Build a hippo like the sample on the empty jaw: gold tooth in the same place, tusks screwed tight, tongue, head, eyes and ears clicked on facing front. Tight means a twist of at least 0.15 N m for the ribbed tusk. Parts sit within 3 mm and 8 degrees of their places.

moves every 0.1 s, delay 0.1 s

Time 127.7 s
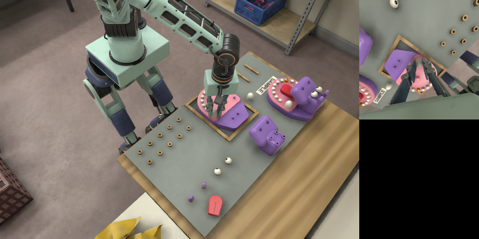C558 R525696382500600500400500496021e452581400

R500500500500522500500
R500500500500522500500
R500500500500521500500
R501500500500522500500
R501500500500522500500e504498505
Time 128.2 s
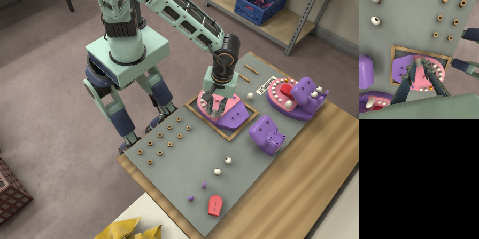C558 R525696382500600500407500537021e455578404

R501500500500522500500
R500500500500522500500
R500500500500522501500
R500500500500522501500
R500500500500522500500
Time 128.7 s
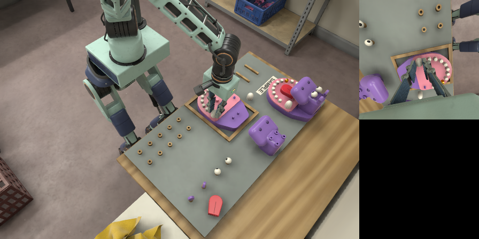C558 R526696382500600500430500571021e457577408

R500500500500522500500e503498503
R500500500500521500500
R500500500500521500500
R500500500500522500500
R500500500500521500500
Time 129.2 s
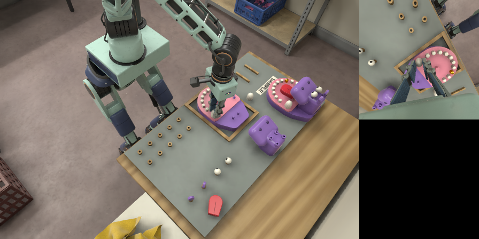C558 R525696382500600500464500593021e459575411

R500500500500513500500
hold
hold
R500500500500475500510e495504492
R500501500500450500500
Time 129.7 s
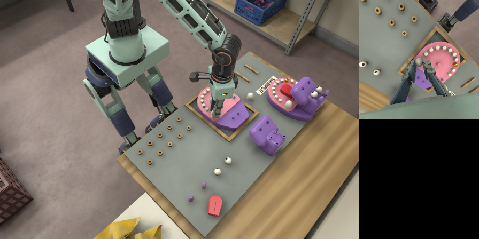C558 R525696382500600500484500599021e460575412

R500501500500441500500e490507483
R500500500500441500500
R500500500500442500500e489509482
R500500500500442500500
R500500499500442500500e489512480
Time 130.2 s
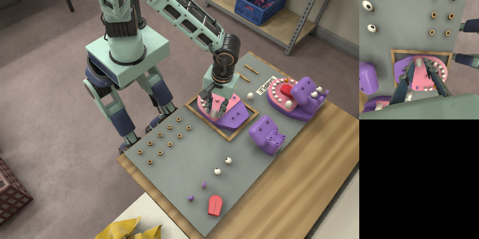C558 R526696383500600500407500536031e455579404

R500499500500442500500
R500500500500454500500e490512482
R500500500500470500481
R500500500500498500500
R500500500500524500500
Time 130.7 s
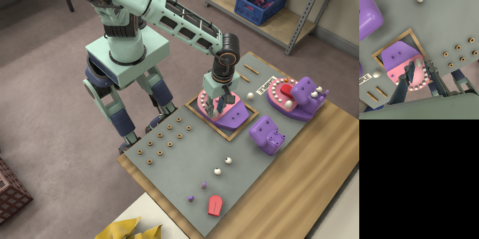C558 R526696382500600500414500450031e449584395

R500500501500536500500
R500500500500538500500e508493512
R500500500500539500500
R500500500500538500500
R501500500500538500500
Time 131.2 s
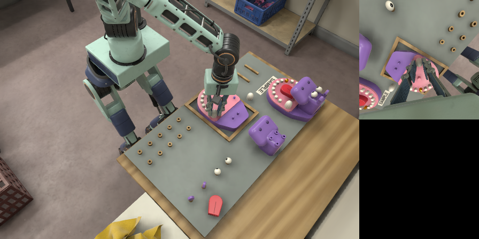C558 R525696382500600500400500507021e453580401

R501500500500538500500e507495510
R501500500500538500500
R500500500500538500500
R500500500500500500500
hold
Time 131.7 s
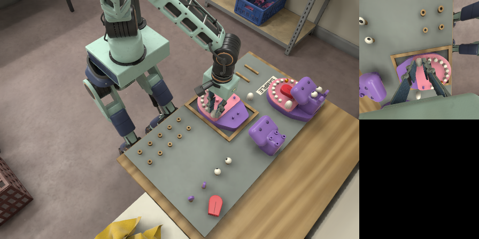C558 R525696382500600500429500570021e457577408

hold
hold
hold
R499500501500500500500
R499500501500506500500
R500500501500512501500e501500500
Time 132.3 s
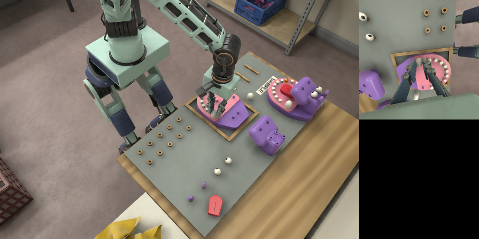C558 R526696382500600500420500560021e457577407

R501500500500515501500
R501500500500515500500
R501500500500510500500
hold
hold
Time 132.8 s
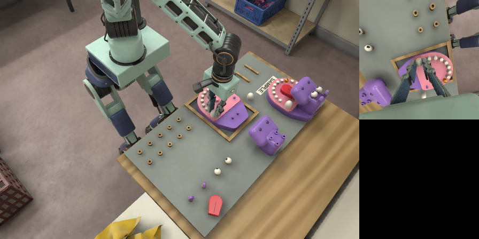C558 R525696383499600500435500576021e458577408

R501500499500502499510
R501500499500502499509
R501500500500501500500
hold
R501499500500499500500
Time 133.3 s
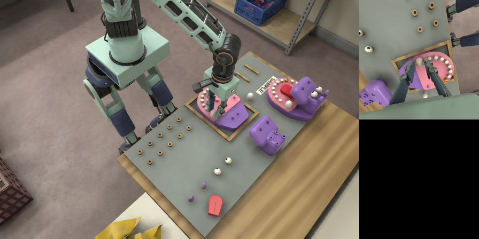C558 R525696382500600500436500577030e458577408

R502490501500496500500
R504483503500489500500
R511486508500473500500
R518494513500458500500e502508486
R522500515500451500500
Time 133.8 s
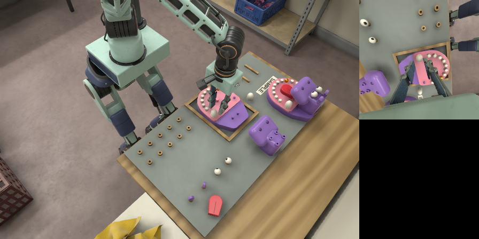C558 R528691384500600500422500562030e457576410

R521501514501450500508
R522502515501449500500e510516478
R522503515500448500500e511518477
R522504515500450500500e512519479
R522505515500450500500e514520480
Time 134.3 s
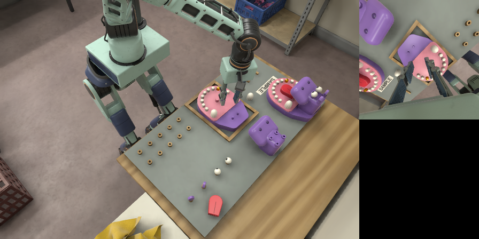C558 R540691392500600500404500472038e461584398

R522505515500449500500e515521481
R521505515501449500500e516522482
R521505515501449500500e518523484
R522505515500449499500e519523486
R522505515500449499500e520523488
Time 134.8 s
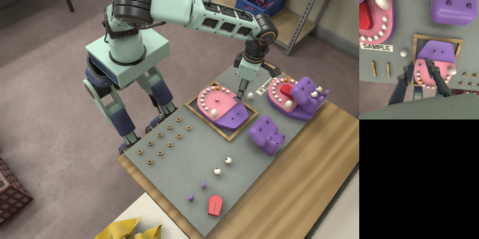C558 R552694400499600500468500405038e470596388

R521505515500450500500e521524490
R518507513500456500500
R514508510500467500500
R508507505500481499500
R503505501
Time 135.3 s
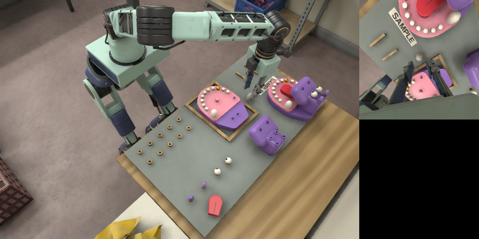C558 R562697407499600500549500413038e481607384

hold
R499501500
hold
hold
hold
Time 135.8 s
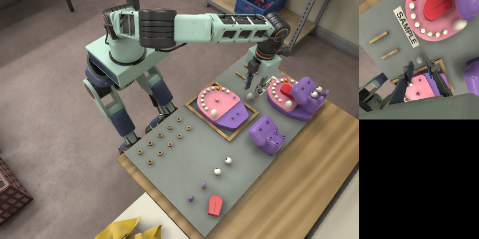C558 R563699408500600500553500415038e481608383

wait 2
R501506499
R502512499
R502514499
R502512499500500500476
R501507499
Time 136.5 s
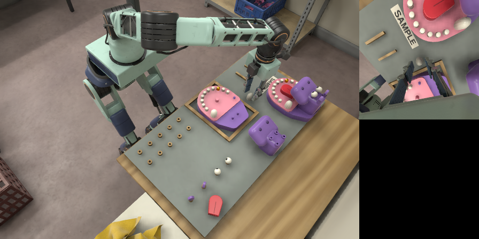C558 R563703407500600500553500415038e482610383

hold
hold
hold
hold
R500498500e500503498
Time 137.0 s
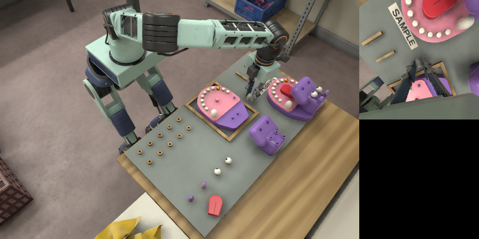C558 R564704407500600500553500415021e483610383

R500490500500500500490
R499482499500497500500
R497477499500483500500
R494478498500468501500e491500495
R492482497500458500500e491506491
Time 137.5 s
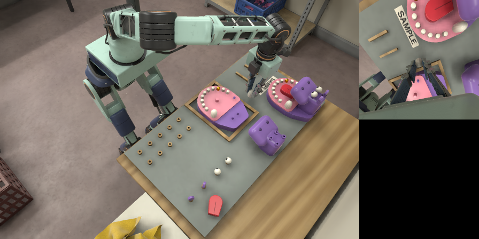C558 R563698407500600500562500422021e481609383

R491488497500454500500e490508490
R489494497500454501500e490510489
R487497496500453501500e489512488
R486499496501454500500e489512488
R486499495500452500500e488513488
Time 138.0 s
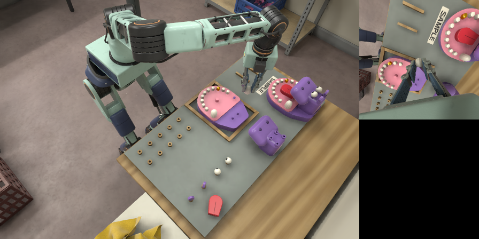C558 R558692405500600500600500493021e475613377

R487499495500453500500e489513489
R487500496500453501500e490514490
R486500496500453501500e489514490
R486500496500456500500e489513491
R489502497500464500500e491510493
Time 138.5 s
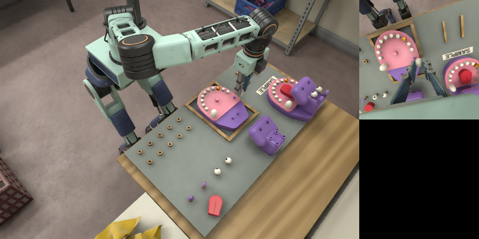C558 R550691403500600500568500574021e469621371

R493504497500473500500e495509495
R496505499500485501500e499507497
R498504499500495501500
R500502500
hold
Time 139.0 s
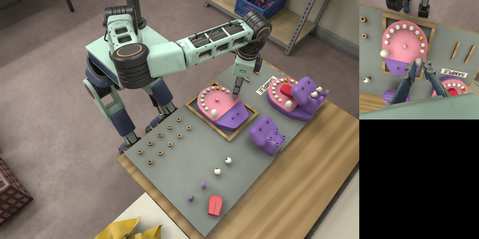C558 R546693402499600500532500595021e466625368

hold
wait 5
R500501501
R501503501500500499500
R501505501
R500506500
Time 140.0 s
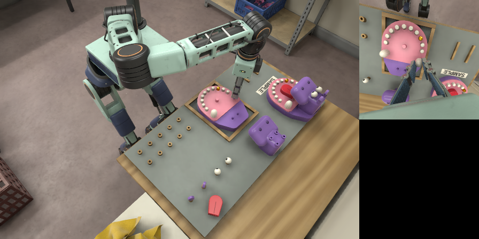C558 R547694402500600500532500595021e466625368

R500505500
R500503500
R500501500
hold
hold
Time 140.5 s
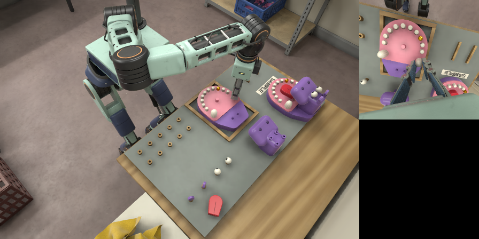C558 R547695402500600500532500595021e466626368

R500501500500524501504
R500502500500548501500e500486505
R500502500499556501500
R500502500499558501500e500484507
R500502500499557501500
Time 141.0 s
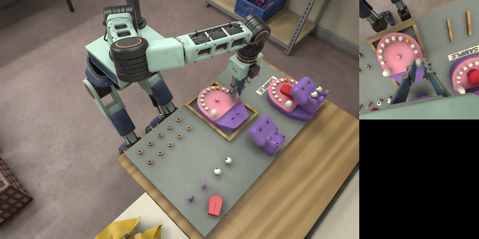C558 R547695402500600500584500555021e465620370

R500502500500558500500e500481510
R500502500500558500500
R500502500500558501500e501480512
R500502500500557501500
R500502500500559501500e502480513
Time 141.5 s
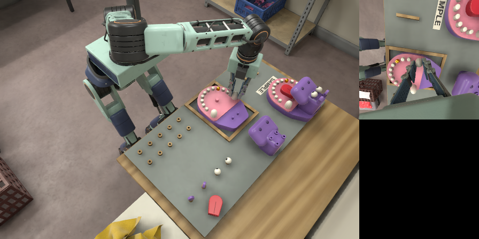C558 R547695402500600500588500453021e465610375

R500502500500559501500
R500502500500558501500e503480516
R500502501500557501500
R500502501500558500500e504481518
R500503501499557500500
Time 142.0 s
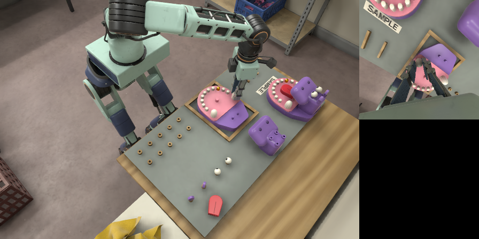C558 R547696402500600500500500400021e466599384

R500503501500558500500e505482519
R500503501500557500500
R500503501500557501500e506484521
R500503501500557501500
R500503501500557500500e507486520
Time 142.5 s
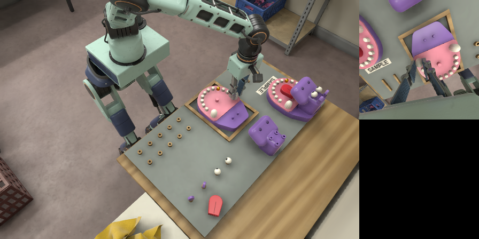C558 R547696402500600500412500453021e468589394

R500503501499558500500
R501503501500557500500e508489520
R501503501500557500500
R501503501500558500500e507492518
R501503501500557501500
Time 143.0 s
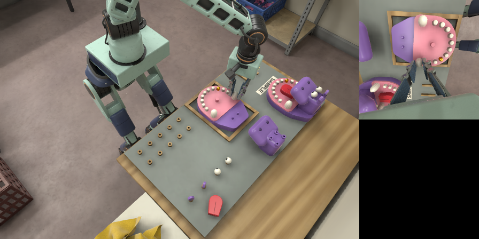C558 R546696402500600500418500557021e471582406

R501503501500552500500
R501503501500534500500
hold
R501503501500502500500
hold
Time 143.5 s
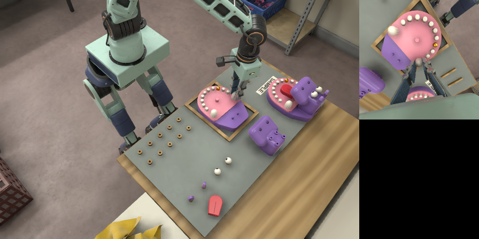C558 R546696402500600500465500594021e473579413

hold
R500500500500500500500
hold
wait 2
R501502500500476500510
R500503501500453500500
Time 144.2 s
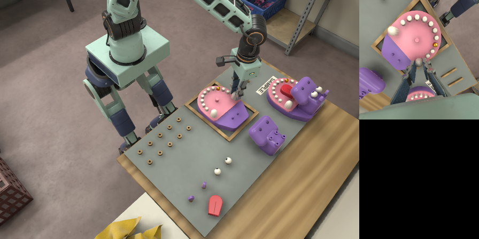C558 R546696402500600500466500594021e473579413

R500503501500445500500e495508482
R500501500500445500500
R500500499500446500500e494509481
R501500500500445500500
R500500500500445500500e494512479
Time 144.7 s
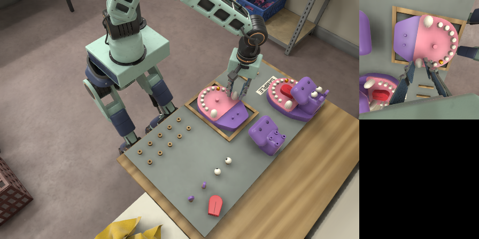C558 R547696402500600500403500526031e471582404

R500500500501446500500
R499500500501446500500
R500500500500444500500e495516479
R500500500500444500500
R500500500500445500500e497518479
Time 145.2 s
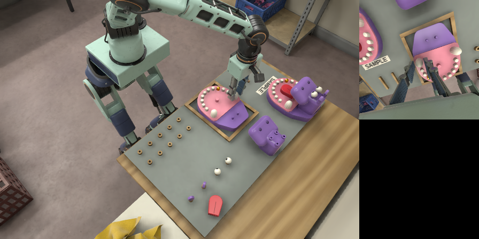C558 R547696402500600500429500430031e467589393

R500500500500445500500
R500501500500445500500e498520481
R500501500500446500500
R500500500500446500500e499521483
R500500500500446500500
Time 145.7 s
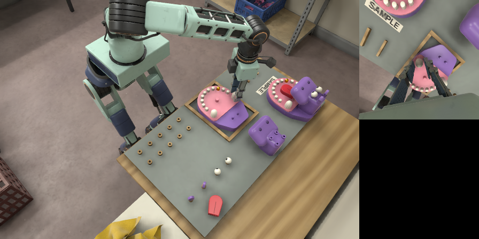C558 R547696402500600500524500403031e465599383

R500500499500445500500e500521485
R500500500500446500500
R500500500500445500500e501521487
R500500500500445500500
R500501500500444500500e502521489
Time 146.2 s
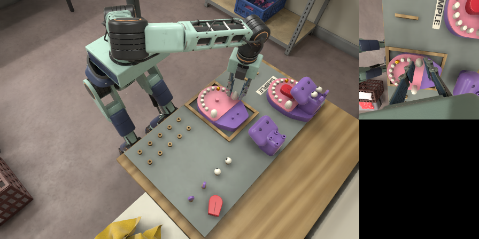C558 R547696402500600500595500470031e465611375

R500500500500445500500
R500500500500445500500e502519492
R500500500500445500500
R500501501500447500500e502518493
R500500500500455500500
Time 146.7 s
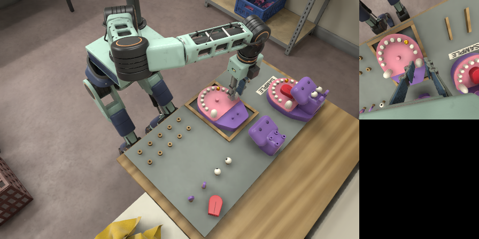C558 R547696402500600500574500567031e465621370

R500500500500470500485
R500500500500495500500
R500500500500519500500e500497501
R500500500499538500500
R500500500499550500500e498484506
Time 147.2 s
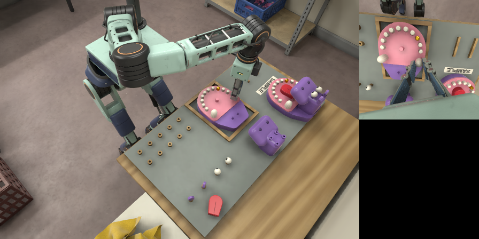C558 R547696402500600500549500587022e466624369

R500500500500555500492
R500500500500555500500e499482508
R500500500500556500500
R500500500500555500500e499481510
R500500500499556500500e500481511
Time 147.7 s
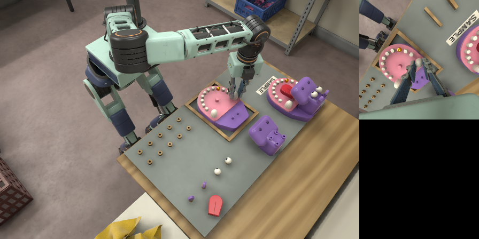C558 R547696402500600500600500508021e465614373

R500501500500556500500
R500501500500556500500e501480513
R500501500500555501500
R500501501500555501500e503481515
R500501501499555500500
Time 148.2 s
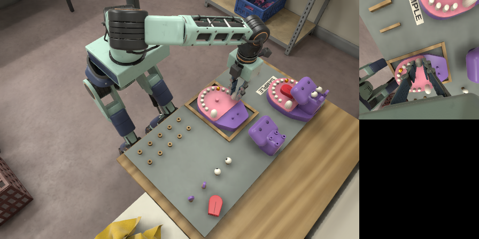C558 R547696402500600500557500418021e465604379

R500501500500554500500e503482516
R500501500500556500500
R500501500500555500504e504482519
R500501500500555500500
R500501501500555501500e506484519
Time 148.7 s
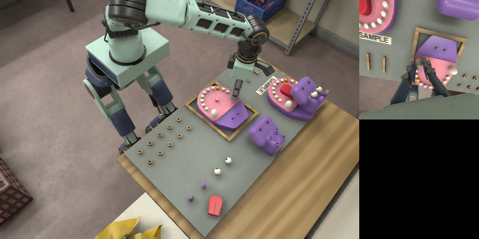C558 R547696402500600500458500409021e466593389

R500501501500555501500
R500501500500555500500e506487520
R500501500499555500500
R500501500499554500500e506489519
R500501501499554500500
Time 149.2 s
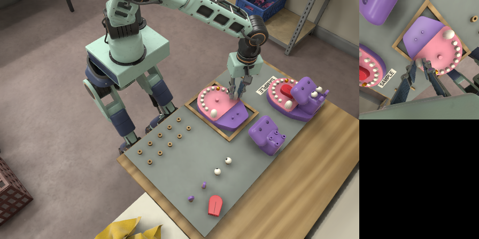C558 R546696402500600501400500490021e469585400

R500502501500555501500
R500502500500554501500e507493517
R500502500500554500500
R500502501500552500500
R501502501499531501500e505498507
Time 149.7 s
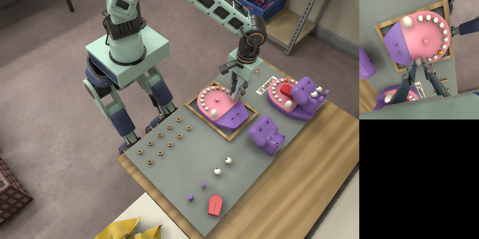C558 R546696402500600500441500580021e472580410

R501502501500510501500
hold
hold
R500500500500500500500
hold
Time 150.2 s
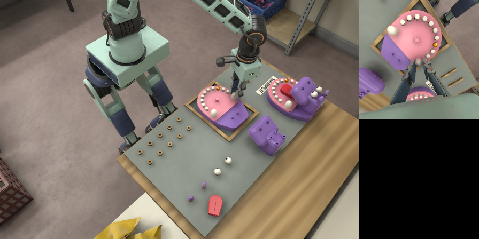C558 R546696402500600500466500594021e473579412

hold
hold
R500501500500476500510
R500501500500453500500
R500502500500444500500e494508481
R500501500500445500500
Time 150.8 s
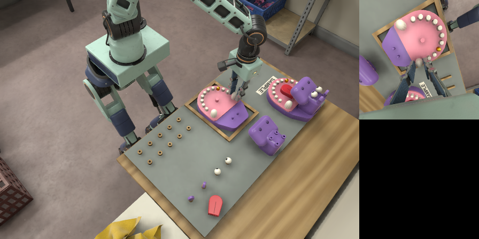C558 R546696402500600500437500577031e473580410

R500500500501445500500
R500499500501445500500e494511480
R500500500500445500500
R500500500500445500500e495514479
R500500500500445500500
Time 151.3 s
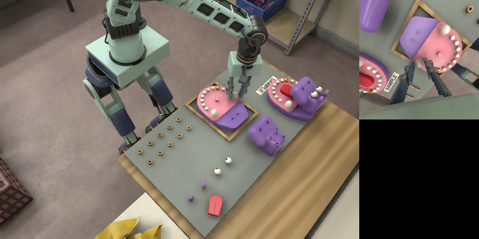C558 R546696402500600500401500485032e469585400

R500500499500446500500e495516478
R500500500500445500500
R500501500500446500500e497518480
R500501500500446501500
R500500500500445501500e498520481
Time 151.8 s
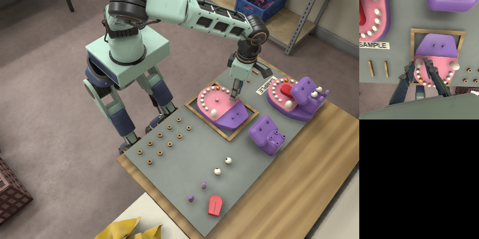C558 R547696402500600500463500407032e466594388

R500500500500446500500
R499500500501445500500e497521483
R500500500500445500500
R500500500500445500500e500521485
R500500501500445500500
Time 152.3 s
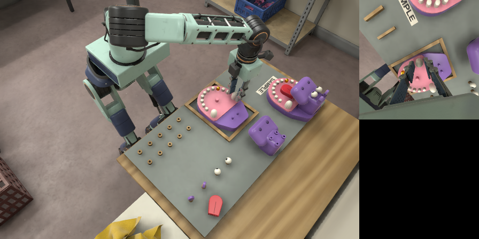C558 R547696402500600500561500420032e465604379

R500501500500445500500e501522487
R500501500500445500500
R500500500500445500500e502520490
R500499500500444500500
R500500500500446500500e502518492
